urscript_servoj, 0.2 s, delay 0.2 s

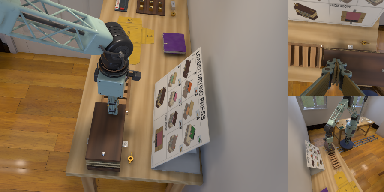R joints 61 54 71 1 55 33, 495 -844 137, 1 0 -100, -100 8 -1, 0. Torso joints 155. Base. Camera -70 -893 995, 60 -6 -80, 3 -100 10
servoj([1.0698, 0.9415, 1.2431, 0.0094, 0.9522, 0.5790])
rq_move(255)
set_torso([0.155])
set_base([0.000, 0.000, 0.0000])

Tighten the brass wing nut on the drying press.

servoj([1.0569, 0.9087, 1.2792, -0.0014, 0.9565, 0.6242])
set_base([0.000, 0.000, 0.0005])
